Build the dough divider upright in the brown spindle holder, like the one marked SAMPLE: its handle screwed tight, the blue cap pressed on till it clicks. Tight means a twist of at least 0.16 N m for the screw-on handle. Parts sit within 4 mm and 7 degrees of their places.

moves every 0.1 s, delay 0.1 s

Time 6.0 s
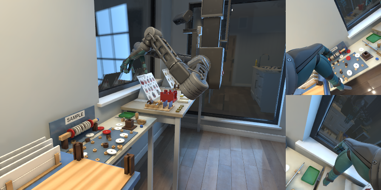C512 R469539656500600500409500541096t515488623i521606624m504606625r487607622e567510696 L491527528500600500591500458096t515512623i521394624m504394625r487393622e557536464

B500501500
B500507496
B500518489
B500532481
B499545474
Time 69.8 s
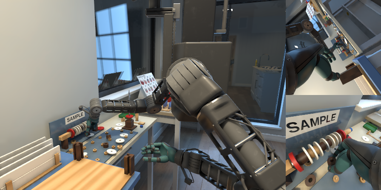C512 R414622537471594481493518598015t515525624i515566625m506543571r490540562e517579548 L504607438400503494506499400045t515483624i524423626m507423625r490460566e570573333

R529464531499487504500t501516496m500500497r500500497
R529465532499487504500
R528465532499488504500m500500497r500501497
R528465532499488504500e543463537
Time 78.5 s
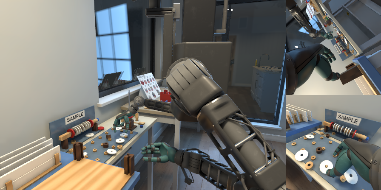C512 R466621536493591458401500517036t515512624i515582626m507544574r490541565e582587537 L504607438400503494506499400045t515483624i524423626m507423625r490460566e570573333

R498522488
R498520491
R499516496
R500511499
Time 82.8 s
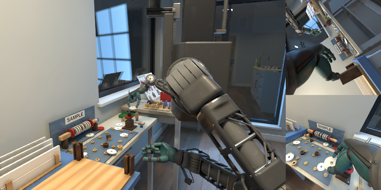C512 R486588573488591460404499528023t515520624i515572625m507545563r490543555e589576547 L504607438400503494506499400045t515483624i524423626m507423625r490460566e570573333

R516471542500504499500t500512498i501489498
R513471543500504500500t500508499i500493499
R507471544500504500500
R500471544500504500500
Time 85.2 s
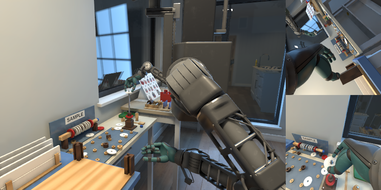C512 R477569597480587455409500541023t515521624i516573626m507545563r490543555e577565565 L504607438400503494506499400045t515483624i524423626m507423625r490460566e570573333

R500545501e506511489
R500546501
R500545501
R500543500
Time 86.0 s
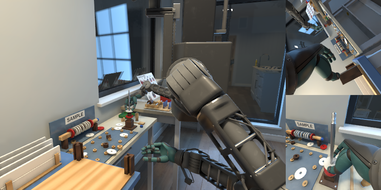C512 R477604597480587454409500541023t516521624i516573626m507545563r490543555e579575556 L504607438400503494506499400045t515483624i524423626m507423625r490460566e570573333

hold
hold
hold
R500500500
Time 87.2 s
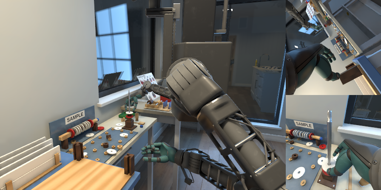C512 R478603600480587455409500541031t515515624i515579625m506543574r490541565e579574557 L504607438400503494506499400045t515483624i524423626m507423625r490460566e570573333

R534497506500493500500r500500501
R539508488501489500500
R539516472501486500500
R536518465501486499500
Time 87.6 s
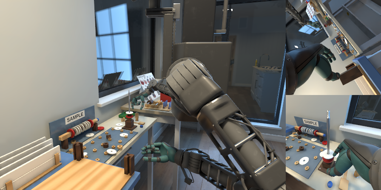C512 R493603599485587454404499529031t515515624i515579625m506543574r490540566e584573554 L504607438400503494506499400045t515483624i524423626m507423625r490460566e570573333

R528517462501486499500e523501479
R517516457501485500500e518501482
R503515453501483500500
R491513451501483500500
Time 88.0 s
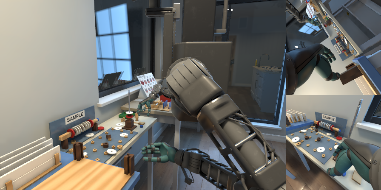C512 R503611581496588453400499508031t515515624i515579625m506543574r490540566e594575544 L504607438400503494506499400045t515483624i524423626m507423625r490460566e570573333

R481511452501483500500
R475510454500485500500
R472508455500486500500
R470508456501487500500
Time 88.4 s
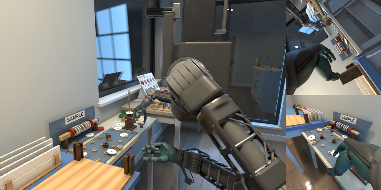C512 R495615560507589455401500484031t515515624i515579625m506543574r490540566e592577544 L504607438400503494506499400045t515483624i524423626m507423625r490460566e570573333

R469508456501487501500
R470508456501487501500
R470507456501487500500
R469507456501488500500
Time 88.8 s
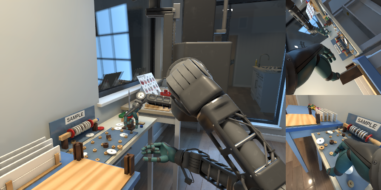C512 R481619542516590459407500464031t515515624i515579625m506543574r490540566e583580548 L504607438400503494506499400045t515483624i524423626m507423625r490460566e570573333

R469508457501488500500
R470508457501488501500
R474507462501489501500
R480505471500491500500
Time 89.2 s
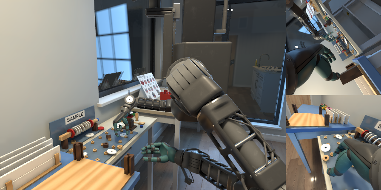C512 R468622523523590464415500447031t515515624i515579625m506543574r490540566e567583551 L504607438400503494506499400045t515483624i524423626m507423625r490460566e570573333

R488503482500495500500
hold
hold
R501500500
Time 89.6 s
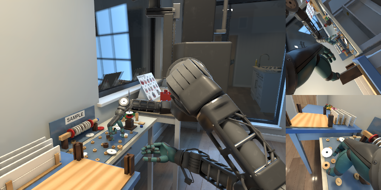C512 R463623517525591466419501442031t515515624i515579625m506543574r490540566e558586550 L504607438400503494506499400045t515483624i524423626m507423625r490460566e570573333

hold
R501504497
R505513492
R508519489
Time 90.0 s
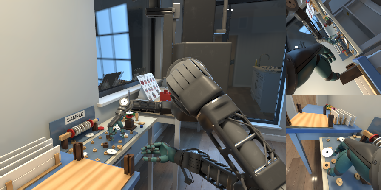C512 R464625516525591466418500442031t515515624i515579625m506543574r490540566e559586550 L504607438400503494506499400045t515483624i524423626m507423625r490460566e570573333

R508521490
R504518494500500501500
R501514498
R500509500
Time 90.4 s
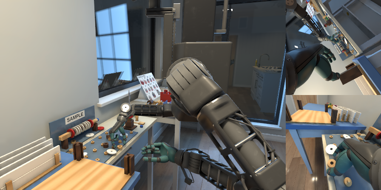C512 R466633512524591465418500442031t515515624i515579625m506543574r490540566e562587547 L504607438400503494506499400045t515483624i524423626m507423625r490460566e570573333

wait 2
R500500500
hold
Rt500505500i500495500
hold
Rt500505500i500495500
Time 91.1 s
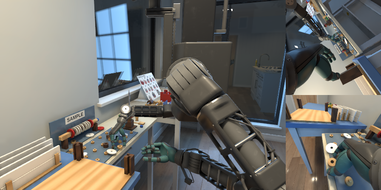C512 R466634512524591466419500442030t515516624i515578625m506543574r490540566e562588546 L504607438400503494506499400045t515483624i524423626m507423625r490460566e570573333

Rt500504500i500495500
Rt500504500i500495500
Rt500504500i500495500
Rt500504500i500495500
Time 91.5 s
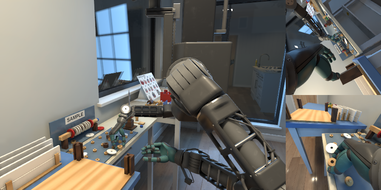C512 R466634512524591466419500442021t515522624i515572626m506543574r490540566e562588546 L504607438400503494506499400045t515483624i524423626m507423625r490460566e570573333

Rt500504500i500495500
Rt500504500i500494500
Rt500503499i500495499m500500499r500500499
R500496500t501509498i501490497m500500497r500500497
R500488500t501515496i502485495
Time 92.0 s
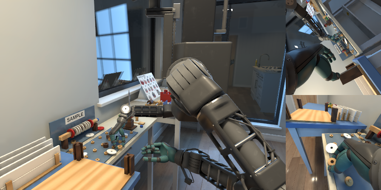C512 R466634512524591466419500442016t515524625i515568626m506543574r490540566e562588546 L504607438400503494506499400045t515483624i524423626m507423625r490460566e570573333

R501476502t501516496m500500497r500500497e500498504
R501463505t501517496i502486496m500500497r500500497e499495508
R502457513500503500500m500500497e503491511
R504458526500508500500m500500497r500500497e510489512
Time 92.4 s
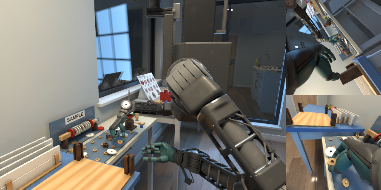C512 R466625513524591466418500442015t515525624i516566625m506543570r490540562e562586549 L504607438400503494506499400045t515483624i524423626m507423625r490460566e570573333

R506462536499511499500m501500497
R507465540499512499500m501500497r500501497
R506465540500513500500
R506465540500513500500i502485496m500500497r500501498
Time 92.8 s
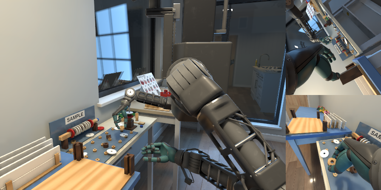C512 R469608527519590462411500455015t515525624i516566625m507543566r490541559e567582553 L504607438400503494506499400045t515483624i524423626m507423625r490460566e570573333

R506466541500512500500
R506466541500512500500m500501498r500501498
R506466541500512500500
R506465540500512500500
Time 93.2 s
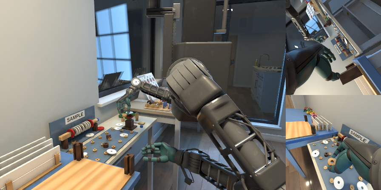C512 R472593545511591459404499473015t515525624i516567625m507544564r490542557e572577556 L504607438400503494506499400045t515483624i524423626m507423625r490460566e570573333

R506466540500512499500
R506466541500512499500
R506466542500513500500
R507467542500514500500
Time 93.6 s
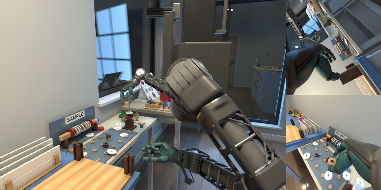C512 R475578562504590458400500491015t515525624i516567625m507544563r490542556e572573560 L504607438400503494506499400045t515483624i524423626m507423625r490460566e570573333

R507470543501514500500
R507473545501514500500
R507478547500514500500
R507486550500513500500
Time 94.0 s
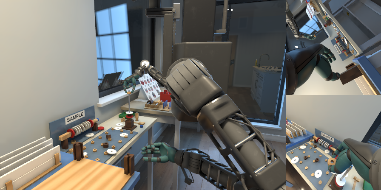C512 R478565581495591458401500512015t515525624i516567625m507544563r490542556e571569565 L504607438400503494506499400045t515483624i524423626m507423625r490460566e570573333

R507494549500512500500
R506502545501513500500
R502504530501513500500
R496499507500511500500
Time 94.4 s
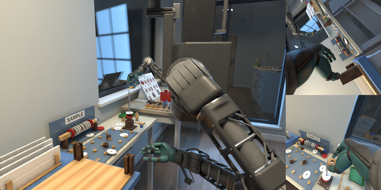C512 R481561602487590459405500531015t515525624i516567625m507544563r490543556e570565568 L504607438400503494506499400045t515483624i524423626m507423625r490460566e570573333

R495496494500507500500
R497498495
hold
hold
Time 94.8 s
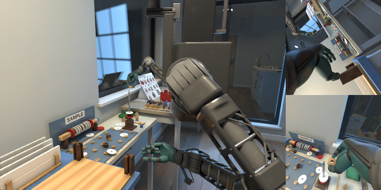C512 R480561603482590461409500541015t515525624i516567625m507544563r490543556e570566567 L504607438400503494506499400045t515483624i524423626m507423625r490460566e570573333

hold
R496500490501500499500
R492501482501500498500
R492503482
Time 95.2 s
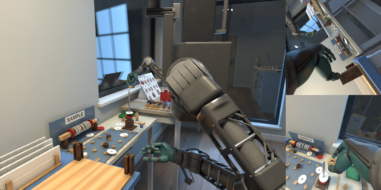C512 R479561602483591462409500541015t515525624i516567625m507544563r490543556e570566567 L504607438400503494506499400045t515483624i524423626m507423625r490460566e570573333

R495505487500500499500
R498507493
R499510498
R499513500
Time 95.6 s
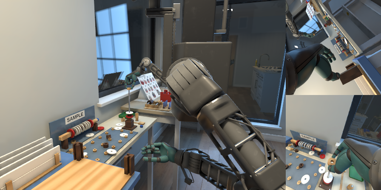C512 R477563596485591462409502541015t515525624i516567625m507544563r490543556e570567566 L504607438400503494506499400045t515483624i524423626m507423625r490460566e570573333

R500517500t502516496m500501499r500501500
R500527500
R500536500
R500541500e510511486
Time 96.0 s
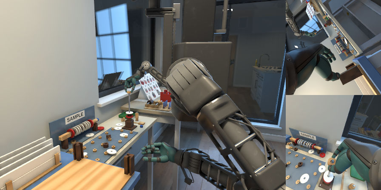C512 R476571596485591462409502541015t515525624i516567625m507545562r490543556e572571563 L504607438400503494506499400045t515483624i524423626m507423625r490460566e570573333

R500543500
R501544501
R500543501
R500540500
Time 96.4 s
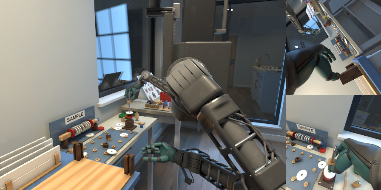C512 R477589596485591462409502541015t515525624i516566625m507545562r490543556e575576557 L504607438400503494506499400045t515483624i524423626m507423625r490460566e570573333

R500535500
R500525500
R500515501
R500506501
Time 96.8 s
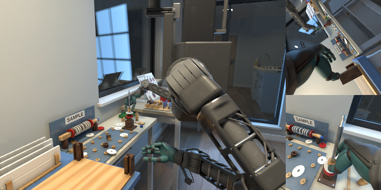C512 R477604596485591462409502541015t515525624i516566625m507545562r490543556e575579553 L504607438400503494506499400045t515483624i524423626m507423625r490460566e570573333

hold
R500500500
hold
Rt502512497i501489497
Rt500504499i500496499
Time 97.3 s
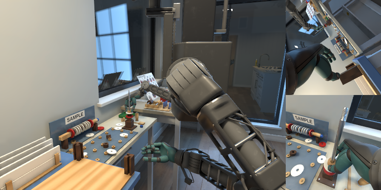C512 R476606596485591462409502541015t515525624i516566625m507545562r490543556e575580552 L504607438400503494506499400045t515483624i524423626m507423625r490460566e570573333

Rt500499500i500501500
Rt499497500i500503500
R501498501t500495500i501505500
R503491506t499486500i500515500m500499505r500498504
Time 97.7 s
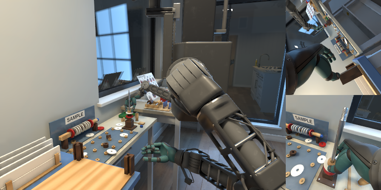C512 R476606596485591462409502541018t516523624i516569626m507545562r490543556e575580552 L504607438400503494506499400045t515483624i524423626m507423625r490460566e570573333

R505483512t500489500i500512500m500498507r500497506
R505473517500499500500i499508500m499499508r500497507
R504464516500497500500m499500506r500499506
R497457502499495499500m500500505r500500504
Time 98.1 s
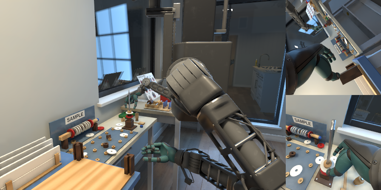C512 R478599601485591462409502541036t515512624i516582626m507543569r490540561e575577556 L504607438400503494506499400045t515483624i524423626m507423625r490460566e570573333

R490454485498494499500m500500503
R486454477498494499500t500501500r500500501
R485455475498493499500r500500501
R485455475499493499500
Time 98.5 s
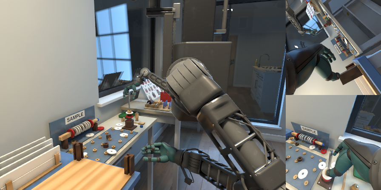C512 R475579597489591459406503533036t515511624i515582626m506544574r490540565e571571563 L504607438400503494506499400045t515483624i524423626m507423625r490460566e570573333

R484456474498493499500
R482462469498493499500
R479469464498492499500e485478517
R476482459497491499500
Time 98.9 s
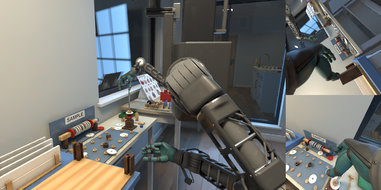C512 R468561585495590457403505523036t515512624i515582626m506544574r490540566e564563571 L504607438400503494506499400045t515483624i524423626m507423625r490460566e570573333

R474495457497491499500
R474509457497491499500
R475520458497492499500
R477529461498493500500
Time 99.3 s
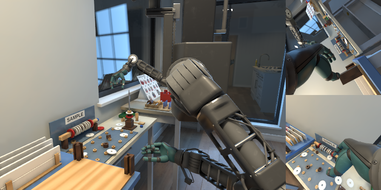C512 R457558568503588453401508509036t515512624i515582626m506544574r490540566e558556576 L504607438400503494506499400045t515483624i524423626m507423625r490460566e570573333

R478533463498494500500
R478535464498494500500
R478535465498494500500
R478535465498494500500
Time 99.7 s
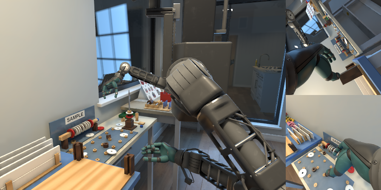C512 R447571551509587451400509499036t515512624i515582626m506544574r490540566e552557576 L504607438400503494506499400045t515483624i524423626m507423625r490460566e570573333

R479535464498494500500
R479535464498494500500
R479534464499494500500
R478534464499494499500
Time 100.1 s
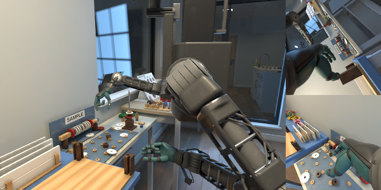C512 R438586536514585450401510489036t515512624i515582626m506544574r490540566e542565571 L504607438400503494506499400045t515483624i524423626m507423625r490460566e570573333

R478534464498494499500
R479534464498494500500
R479535465499494500500
R479534465499494500500
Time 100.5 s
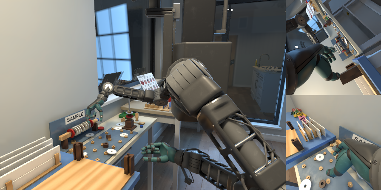C512 R428600520520584449403510479036t515512624i515582626m506544574r490540566e530573561 L504607438400503494506499400045t515483624i524423626m507423625r490460566e570573333

R478534464499494500500
R479534465499494499500
R480532466499494499500
R484526473499495500500
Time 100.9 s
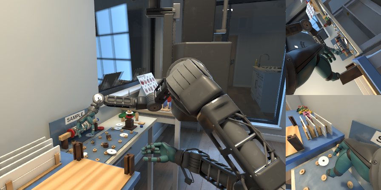C512 R419615505526583450405511469036t515512624i515582626m506544574r490540566e518578550 L504607438400503494506499400045t515483624i524423626m507423625r490460566e570573333

R488519481499497500500
R494510491
hold
R500500500
